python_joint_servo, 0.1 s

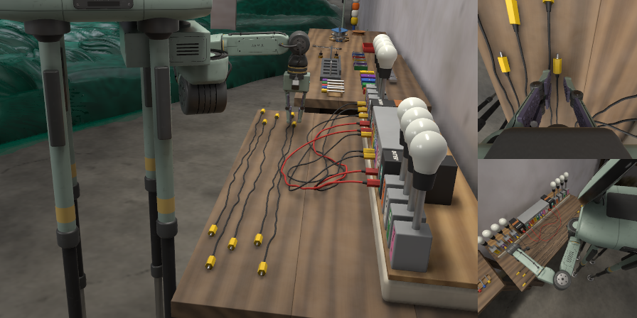R joints -93 97 83 112 -99 -94 -87, 592 267 42, 0 0 -100, 92 -40 0, 22. Torso joints 592. Base. Camera -55 -1389 588, 25 90 -37, 97 -26 2
arm.servo_j([-1.618, 1.689, 1.447, 1.960, -1.727, -1.642, -1.511])
arm.gripper.move(0.022)
torso.move(0.592)
base.move(0.000, 0.000, 0.000)

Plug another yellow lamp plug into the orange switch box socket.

arm.servo_j([-1.617, 1.671, 1.467, 1.952, -1.701, -1.631, -1.500])
